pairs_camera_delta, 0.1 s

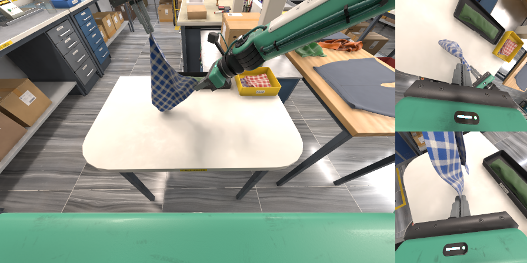R 2 -167 539, -67 23 71, 33 -76 56, 2. L -143 -304 421, 22 46 86, 91 -40 -2, 2. Base. Head 0 52. Camera 490, 0 -61 -79

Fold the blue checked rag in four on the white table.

R: position x=+16 y=-8 z=-2 rotation rx=-1.1 ry=+1.6 rz=-4.4 grip=-2 | L: position x=+2 y=+1 z=+6 rotation rx=-1.1 ry=-0.9 rz=-6.9 grip=-2 | base forward=+0 left=+0 turn_left=+0.0
